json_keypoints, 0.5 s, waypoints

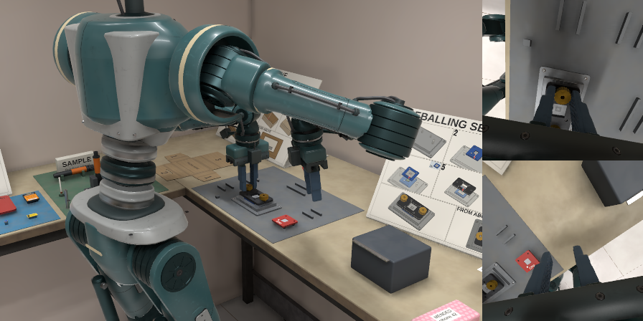R 285 -266 133, 10 -9 -99, -60 -80 1, 33. L 365 14 44, 0 -1 -100, 97 -24 0, 23. Base. Camera -632 -934 638, 67 65 -35, 69 -72 -2
{"right": {"points": [273.2, -255.7, 251.6, 300.7, -245.3, 132.3, 269.2, -287.6, 133.0]}, "left": {"points": [365.6, 14.6, 163.8, 386.0, 8.6, 43.7, 344.1, 19.1, 43.8]}, "base": [0.0, 0.0, 0.000]}

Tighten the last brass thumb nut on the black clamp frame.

{"right": {"points": [273.5, -255.8, 251.4, 300.9, -245.4, 132.1, 269.4, -287.7, 132.9]}, "left": {"points": [366.1, 14.2, 163.7, 376.9, -1.9, 43.8, 355.1, 29.5, 43.7]}, "base": [0.1, 0.0, 0.000]}
